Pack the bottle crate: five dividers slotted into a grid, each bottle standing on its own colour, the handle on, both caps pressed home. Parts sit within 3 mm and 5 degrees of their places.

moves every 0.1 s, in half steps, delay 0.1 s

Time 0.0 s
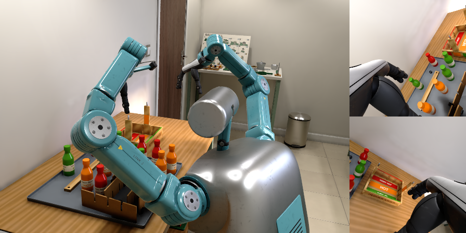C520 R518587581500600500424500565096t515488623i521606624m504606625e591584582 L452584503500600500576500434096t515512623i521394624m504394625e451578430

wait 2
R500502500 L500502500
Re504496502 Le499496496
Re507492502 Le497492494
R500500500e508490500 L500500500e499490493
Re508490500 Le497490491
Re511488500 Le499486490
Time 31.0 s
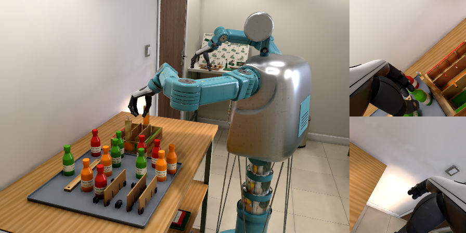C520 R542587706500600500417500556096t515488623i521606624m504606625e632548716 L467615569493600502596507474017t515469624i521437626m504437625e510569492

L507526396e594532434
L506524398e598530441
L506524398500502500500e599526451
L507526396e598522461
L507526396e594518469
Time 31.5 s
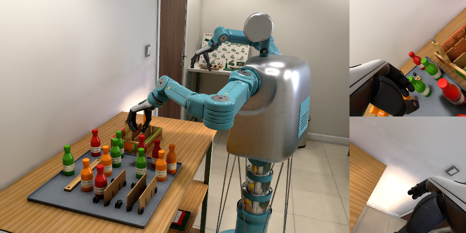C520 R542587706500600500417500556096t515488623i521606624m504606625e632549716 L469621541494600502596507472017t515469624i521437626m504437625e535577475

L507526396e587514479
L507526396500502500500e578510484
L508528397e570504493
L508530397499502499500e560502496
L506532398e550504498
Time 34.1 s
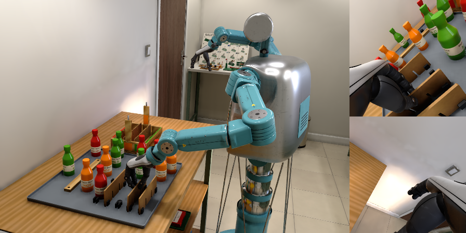C520 R542587706500600500417500556096t515488623i521606624m504606625e632549716 L472652489494600502595506469001t515463625i521446626m504446625e565586470

L500452500t501487496
L500424500i499509497m500503499
L500406506500502500500e510480499
L498402524500508500500e499484499
L496408545500516500500e485480498
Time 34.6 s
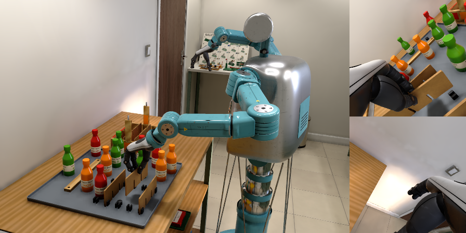C520 R542587706500600500417500556096t515488623i521606624m504606625e631549716 L472634490494600502595506468000t515461625i521447626m504445625e568581469

L492424568500526500500e473482498
L491440585500532497500e456492500
L489454597500536497500
L489462600500538500500
L491470599500538500500
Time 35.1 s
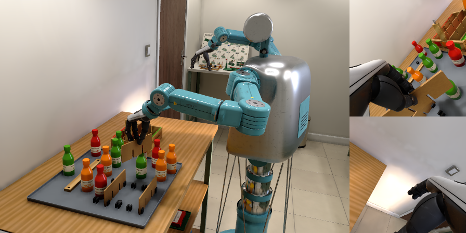C520 R542587706500600500417500556096t515488623i521606624m504606625e631549716 L470617511496600503583505444000t515461625i521447626m504445625e559578469

L491474599500536500500
L489480600501536499500
L489480600503538500500
L489480600503538500500
L491478602500536500500
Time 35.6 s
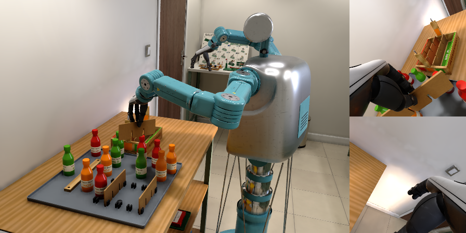C520 R542587706500600500417500556096t515488623i521606624m504606625e631549716 L467610538497600504559505419000t515461625i521447626m504445625e541575472

L489478600500536500500
L489480600500536500500
L491480599500538500500
L491480599500538500500
L489480600501536501500e425482567
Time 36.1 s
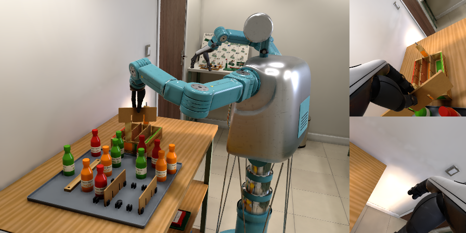C520 R542587706500600500417500556096t515488623i521606624m504606625e631549716 L465605564499600505528505404000t515461625i521447626m504445625e518571484

L489482600501536501500e429480574
L492486600501536501500e433482584
L491496599500536500500e439488590
L491516599500536500500e447492590
L491534596501536501500
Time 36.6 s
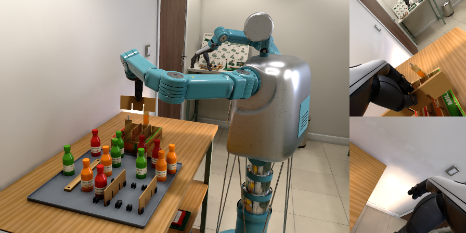C520 R542587706500600500417500556096t515488623i521606624m504606625e632549716 L463602591501600505495505400000t515461625i521447626m504445625e500567505

L491558582501530501500
L493578566500524500500
L496594545500516500500
L496598528501510501500
L498586513e497532517
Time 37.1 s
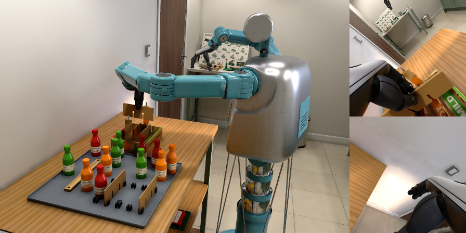C520 R542587706500600500417500556096t515488623i521606624m504606625e631549716 L461621609502600504472505404000t515461625i521447626m504445625e491572526

L500566506501502501500e498522510
L501536501
L501514499500500500500
hold
hold
hold
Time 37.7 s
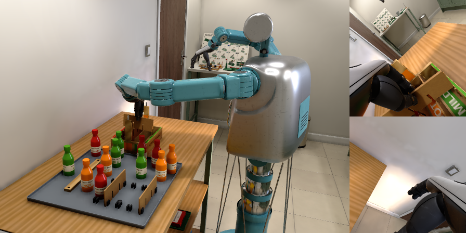C520 R542587706500600500417500556096t515488623i521606624m504606625e632549716 L461633610501600505471505405000t515461625i521447626m504445625e491578528

hold
L499500501500496497500
L497502500502492496500
L497504500502490496500t501489496i499509496m501504498
L499506499502490496500
L499512499
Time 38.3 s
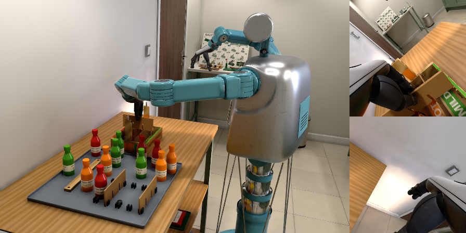C520 R542587706500600500417500556096t515488623i521606624m504606625e632549716 L460633610503600506475507403000t515461625i521447626m504445625e491578528

L500518500
L500522500
L500524500
L500524500
L500522500
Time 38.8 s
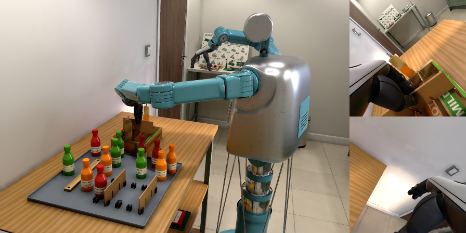C520 R542587706500600500417500556096t515488623i521606624m504606625e632549716 L460638610504600506478507403000t515461625i521448625m505445625e491581528

L500514500
hold
hold
hold
L503486497
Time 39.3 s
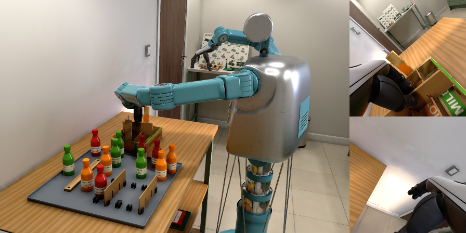C520 R542587706500600500417500556096t515488623i521606624m504606625e632549716 L460640610504600507478507403000t514461625i521448625m505445625e491582528

L503470497
L500460500
L500460500
L501476501
L500490500t503489496
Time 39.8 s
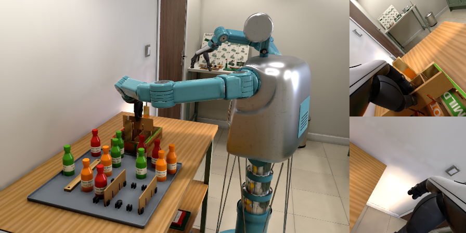C520 R542587706500600500417500556096t515488623i521606624m504606625e632549716 L460633610504600506478507403000t515461625i521448625m505445625e491579527

hold
L500500500
hold
L501506501500498503500e500492497
L500510503498494504500
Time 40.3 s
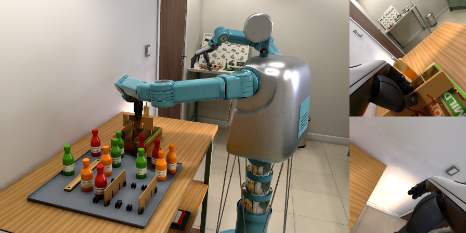C520 R542587706500600500417500556096t515488623i521606624m504606625e632549716 L460632610504600506478507403000t515461624i521448625m505446625e491579527

L500514503
L500520500
L500524500
L500524500
L500524500
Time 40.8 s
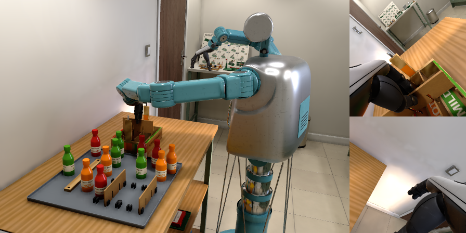C520 R542587706500600500417500556096t515488623i521606624m504606625e632549716 L460637610502600506480506402000t515461624i521448625m505446625e491579527

L500522500
L500514500
hold
hold
hold
L500514500
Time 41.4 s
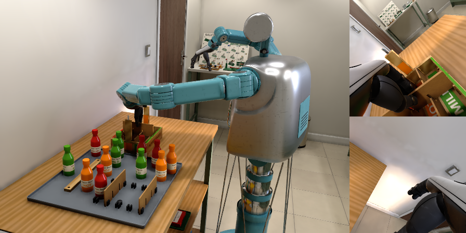C520 R542587706500600500417500556096t515488623i521606624m504606625e632549716 L460641610502600506480506402000t515461624i521448625m505446625e492581527

L500528500499500501500
L500536500
L500536500
L500532500
L500524500499502501500t502491498i499507498m500503499
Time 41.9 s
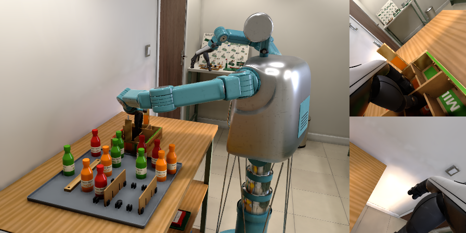C520 R542587706500600500417500556096t515488623i521606624m504606625e632549716 L460648610502600505480505402000t515461624i521448625m505446625e492584529

L500514500t501497499i500502499m500501499
L500508500500500500500t500501500i500499500m500499500
Lt500501500m500498500
Lt500502500i500498500m500498500
Lt500502500i500498500m500497500
Lt500505500i500492500m500495500
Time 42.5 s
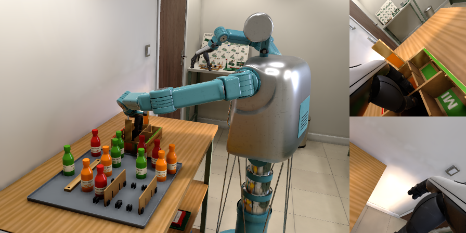C520 R542587706500600500417500556096t515488623i521606624m504606625e632549716 L460651610501600505479505402004t515463625i522446626m505444625e492586529

Li500493500
Lt500503500
L499496499m499499500
L500478500
L500456500t500502500i500498500m500498500e499474490
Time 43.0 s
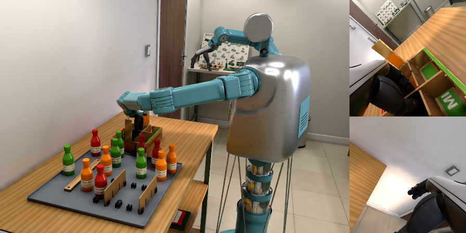C520 R542587706500600500417500556096t515488623i521606624m504606625e632549716 L460650610501600505480505402014t515468625i522439626m504439625e492585529

L500428497m500498500e499460484
L500406492500498500500e499454479
L501396483500494500500e504454469
L501396475500488500500e507456463
L499402457500482500500e516460447
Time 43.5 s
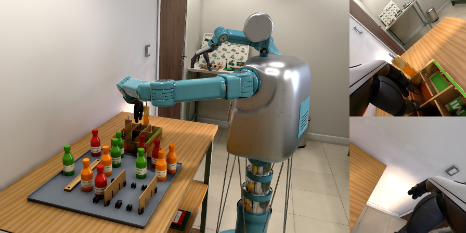C520 R542587706500600500417500556096t515488623i521606624m504606625e632549716 L460631608501600505482505402018t515470625i522437626m504437625e492576524

L496414440500476500500e522466439
L496436425501470499500
L496460414499464499500
L498486409499462499500
L498502409500462500500
